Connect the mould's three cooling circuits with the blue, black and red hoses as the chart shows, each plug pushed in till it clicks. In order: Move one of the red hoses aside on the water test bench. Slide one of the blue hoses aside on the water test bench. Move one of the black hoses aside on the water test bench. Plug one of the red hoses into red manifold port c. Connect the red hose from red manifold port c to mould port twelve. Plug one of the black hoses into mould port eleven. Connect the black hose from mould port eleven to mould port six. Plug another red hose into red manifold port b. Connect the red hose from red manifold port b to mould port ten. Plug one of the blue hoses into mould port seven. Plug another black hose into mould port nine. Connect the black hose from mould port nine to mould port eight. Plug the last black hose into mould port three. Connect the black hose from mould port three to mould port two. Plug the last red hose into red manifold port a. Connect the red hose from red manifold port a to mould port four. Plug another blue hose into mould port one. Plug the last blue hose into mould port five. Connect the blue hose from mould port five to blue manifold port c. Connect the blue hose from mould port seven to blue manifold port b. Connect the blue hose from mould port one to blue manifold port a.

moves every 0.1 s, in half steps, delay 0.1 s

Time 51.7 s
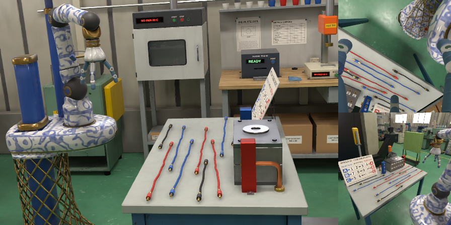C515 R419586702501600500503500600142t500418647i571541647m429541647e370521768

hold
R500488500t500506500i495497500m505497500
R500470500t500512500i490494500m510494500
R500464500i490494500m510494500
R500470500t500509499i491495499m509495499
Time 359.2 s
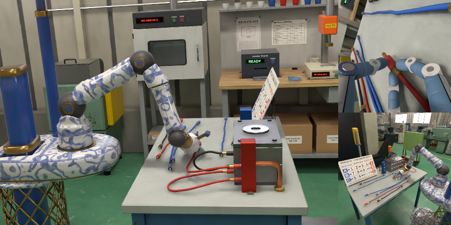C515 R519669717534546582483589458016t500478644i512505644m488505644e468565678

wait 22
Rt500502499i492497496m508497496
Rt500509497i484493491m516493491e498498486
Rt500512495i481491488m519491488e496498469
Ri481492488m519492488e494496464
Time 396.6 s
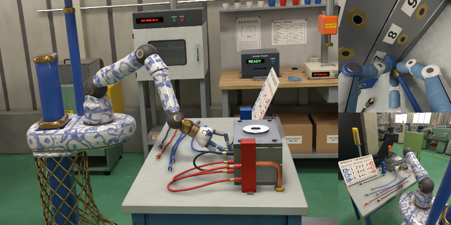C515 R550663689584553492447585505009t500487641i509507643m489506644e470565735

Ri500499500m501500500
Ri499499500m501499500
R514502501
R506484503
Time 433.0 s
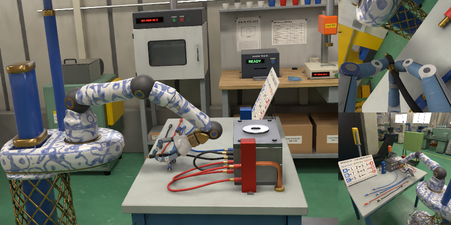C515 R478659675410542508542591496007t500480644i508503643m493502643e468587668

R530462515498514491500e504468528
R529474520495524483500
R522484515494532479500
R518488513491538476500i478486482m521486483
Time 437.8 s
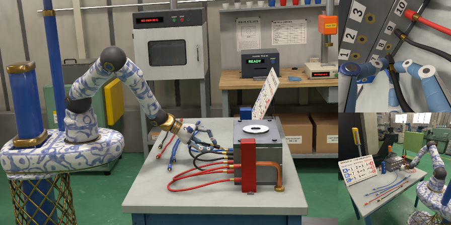C515 R534657679588547487454588507006t500480645i506503643m493503643e445562653

R517536498
R514528498
R507514499500500497500
R501504499
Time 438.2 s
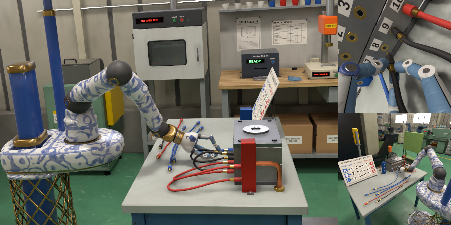C515 R537663679590542488458591506006t500480645i506503643m493503643e449571651

hold
hold
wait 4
R504500499500500497500
R507502499499500496500
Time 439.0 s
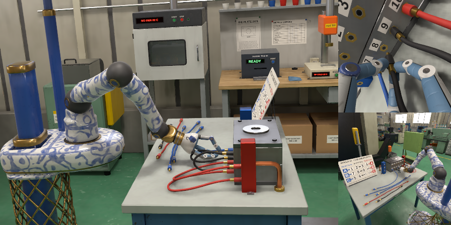C515 R537663679590541488460591506007t500480645i506503643m493503643e449572650

R511504498498500491500
R513506499498500489500
R513504499499500487500
R511504500499500490500
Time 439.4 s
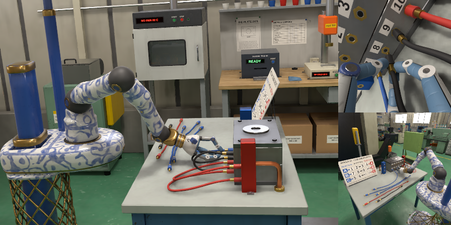C515 R540664678593534487466594505007t500480645i506503643m493503643e451577649

R508504500499498493500
R508502500499498493500
R509500498
R511500498
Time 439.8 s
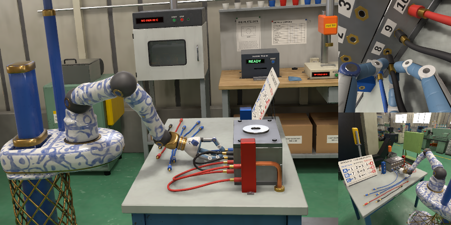C515 R542664678595530487471596504007t500480645i506503643m493503643e452580648

R511500498
R511500498
R511500498
R511498498
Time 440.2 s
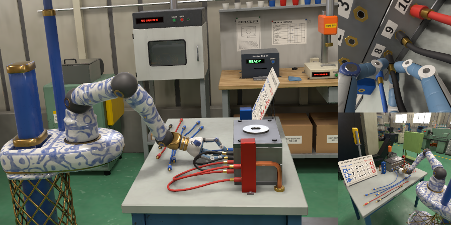C515 R544664678595530487471596504007t500480645i506503643m493503643e453581649

R509498498
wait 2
R509498498
R510496496
R511498498
R513500499
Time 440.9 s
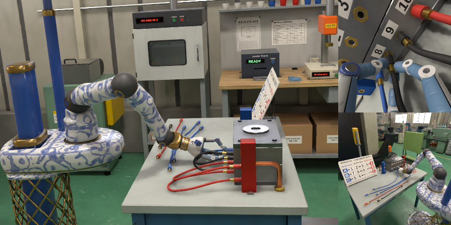C515 R544664678595530487470595504007t500480645i506503643m493503643e453581649

R513500496
R512500495
R509500495
R510498493
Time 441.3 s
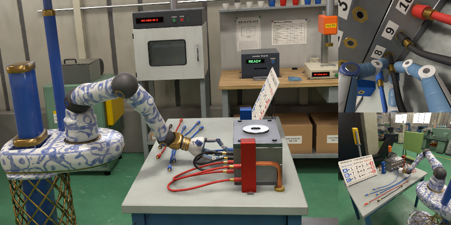C515 R545665678595530487471595504007t500480645i506503643m493503643e453581649

R512498495
R513498496
R516498496
R520498495
R523498495
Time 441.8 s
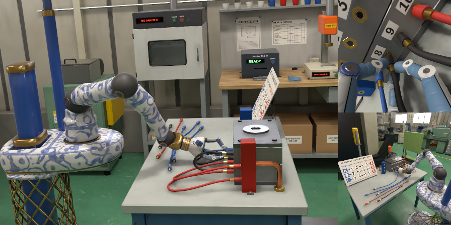C515 R545665678595530487470595504006t500481644i506504643m493503643e453581649

R527498494
R529498493
R529496493
hold
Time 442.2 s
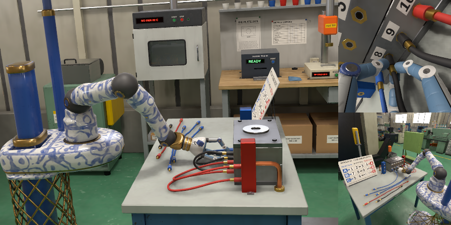C515 R547665678595530487470595504006t500481644i506504643m493504643e454582650

hold
hold
R513498496t500510496i487492492m514492492
R506496497t500499500i499500500m501500500
R504496496i501500500m499500500
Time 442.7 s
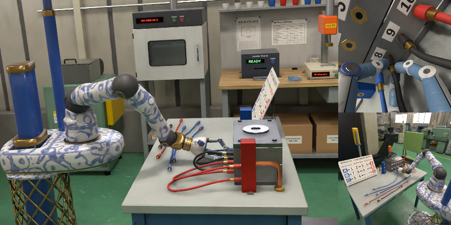C515 R547665678595530487471595504008t500481644i506505644m493505644e454582649

R506498497t500498500i501500500m499500500
Ri501500499
R504494499m500499499
R497478500
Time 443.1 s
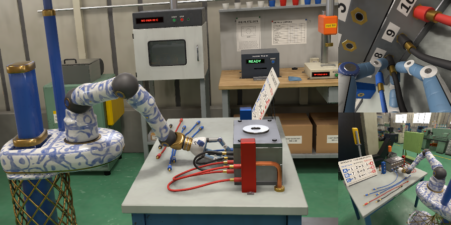C515 R547664677595530487471595504012t500479644i508506644m491507645e453581649

R486458502t500498500i502500500m500499499
R471436510499498501500t500491501i512505501m490503499e475434512
R460426518493498504500t500487502i519509501m485506499
R459434524478490512500i517509502m484508501
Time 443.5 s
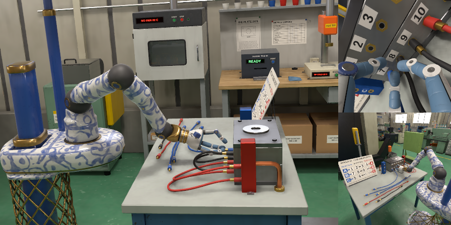C515 R541652679594530487470595502030t500472645i517510645m483510645e449568652

R465444521464482523500t500495501
R470454517456480526500t500500501i503502501m496503501
R475462515454480526500
R480466513455478528500
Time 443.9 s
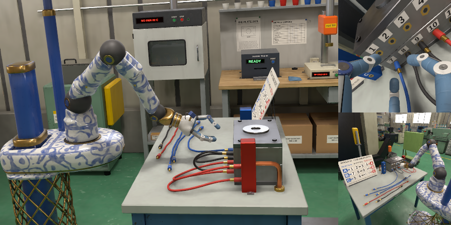C515 R534642684590543489456584468048t500467647i528516646m472516646e441547665

R481466512456478526500
R480466513458476528500
R480468513461472528500
R481466512462470527500
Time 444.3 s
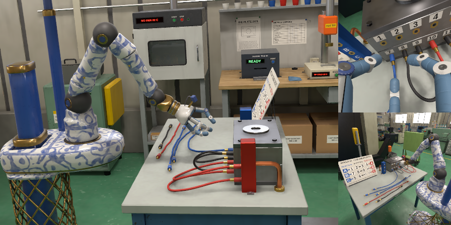C515 R530636687582556489451559436048t500468647i527516646m472516646e433534681

R480468510459470527500
R480476516462470527500
R479484522464468525500
R478490526466466525500
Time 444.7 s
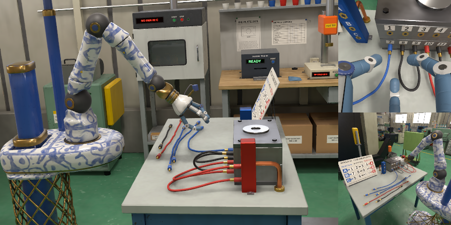C515 R525631690572568490461527412048t500468647i527516646m472516646e425527696

R476496527466464525500
R481500523472468523500
R485500519478472517500
R487500518480474516500
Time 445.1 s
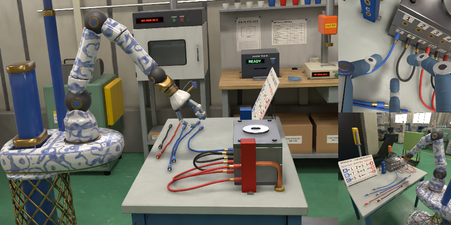C515 R520630696563577491482503402048t500468647i527516646m472516646e422526710

R481500520475470517500
R478498526471464519500
R476500527469460520500e487502539
R478500529469458520500e488500528
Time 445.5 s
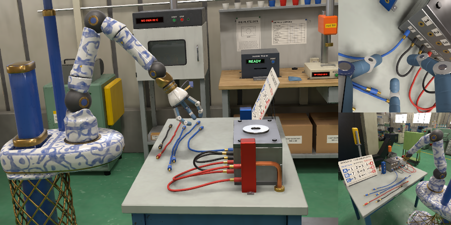C515 R515630702555583491510482402048t500468647i527516646m472516646e420526720

R476500530471456519500
R475500531471456519500
R476500530474456519500
R476498530474454519500
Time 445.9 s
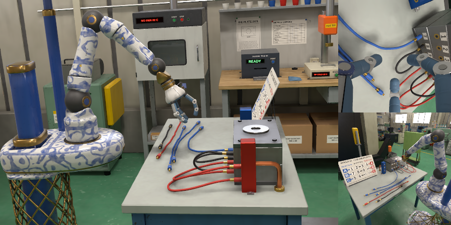C515 R510630709546588489544466417048t500468647i527516646m472516646e417526723

R475500531475452517500
R475500531478452517500
R475500531478452520500
R475498531478452520500
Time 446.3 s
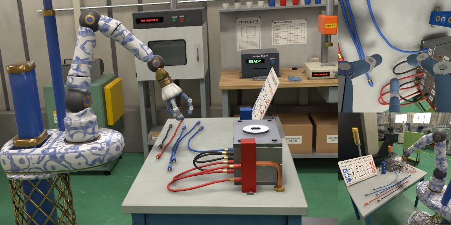C515 R504630716539591488575461447048t500468647i527516646m472516646e414525723

R476498533479452519500
R476498533482452519500
R475500531482452519500
R476500530485452519500
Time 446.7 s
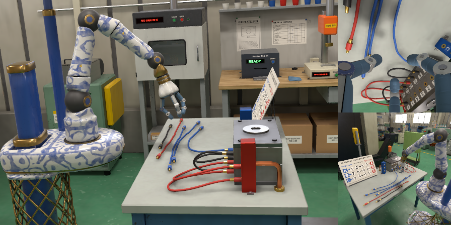C515 R498630723530594486593468484048t500468647i527516646m472516646e413524722

R476500530485450519500
R476500530485450519500
R476500533486450521500
R475500531488450519500
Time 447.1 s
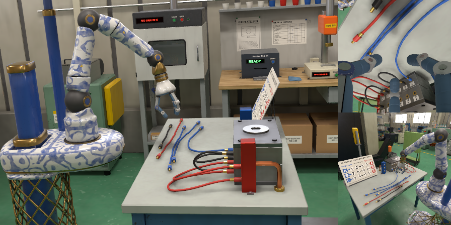C515 R492630730522596485595482524048t500468647i527516646m472516646e413524723

R479506527488450519500
R482512522489448521500
R488524516492448521500
R493532510494450520500
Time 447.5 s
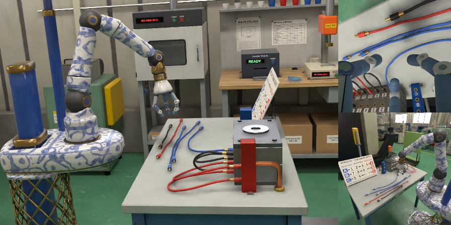C515 R488633735514598484580498560048t500468647i527516646m472516646e415526725

R495538507494450520500
R495540507495448521500
R497540506498448521500e532518523
R497538506499448520500e532518520
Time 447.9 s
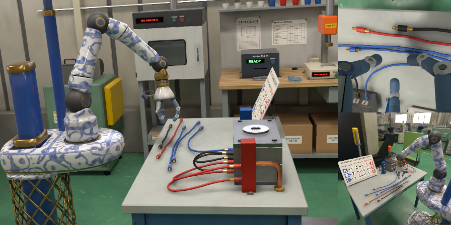C515 R487642736505599484550512586048t500468647i527516646m472516646e423529730

R495538507498450518500
R494538505499454517500
R493546507498466513500
R493554510498480507500
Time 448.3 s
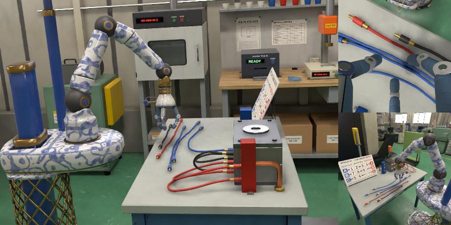C515 R486652737498598482518518597048t500468647i527516646m472516646e430533733

R494548508500490503500
R494536505
R496520504
hold
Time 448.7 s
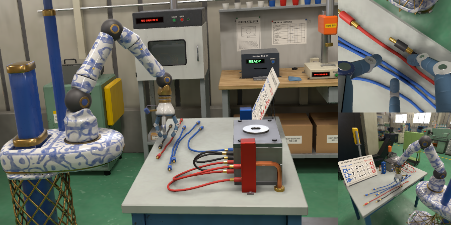C515 R484660739498598482513518597048t500468647i527516646m472516646e434537737

hold
hold
R493502501496500501500
R487504504489500502500
R480506508480500502500
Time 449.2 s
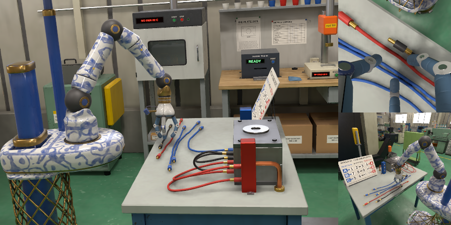C515 R483660739497598480513520597048t500468647i527516646m472516646e434538739

R473510509477500502500
R470512509476500503500
R471512510474500505500
R476516509479500503500
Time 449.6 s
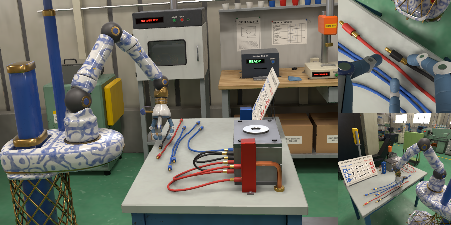C515 R477662741495593463512537592048t500468647i527516646m472516646e431542749

R483520505484500501500
R490520501
R496516501
R500508500
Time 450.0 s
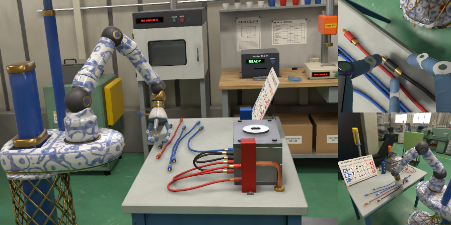C515 R474666741494589455512546588048t500468647i527516646m472516646e431546754

hold
R500500500
hold
R500500500499500501500
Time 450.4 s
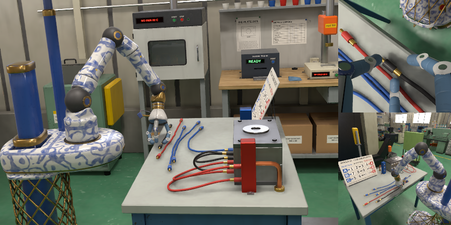C515 R474667741494589455512545588048t500468647i527516646m472516646e432546754

R500504500
R500508500
R500506500
hold
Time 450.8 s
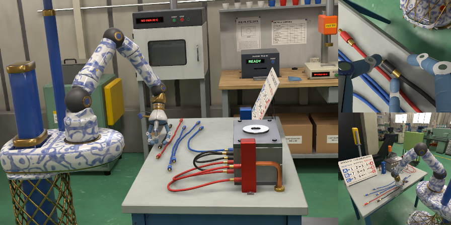C515 R474668742494589454512546588048t500468647i527516646m472516646e432547755

R500502500
hold
R500502500
R500502500
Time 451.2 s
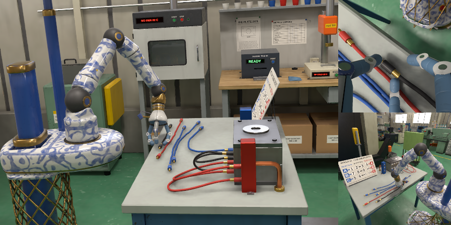C515 R474669742494589454512546588048t500468647i527516646m472516646e433547755

R500502500
R500502500
R500502500
R501502499t500498499i502501500m498501500
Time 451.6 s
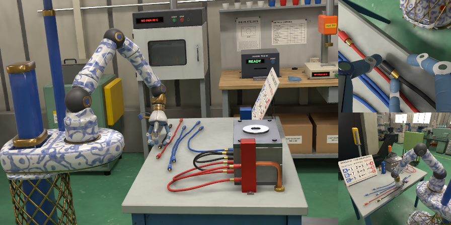C515 R474669742494589454512546588048t500468647i527516646m472516646e433548755

R506502497t500498500
R511502498i503502500m497502501
R514502498
R514502498i501503501
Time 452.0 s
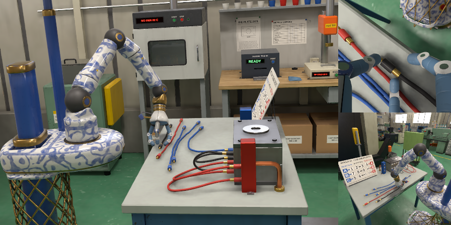C515 R476669741493589455512546588051t500466647i530516646m472516646e434548755

R516502496m497503502
R514502498
R509502498m496503502
Ri499503500m496503501
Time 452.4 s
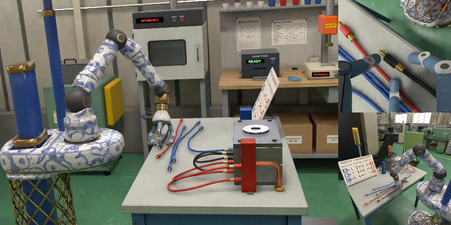C515 R478669741493589455512546588051t500466647i531516647m472516647e435549755

hold
Ri498503500m495504501
R501504499501500499500t500502500i497501501m499501501
R500502497507500499500t500504499i496499499m504498499
R499502496514502498500t500507498i492496498m509496498
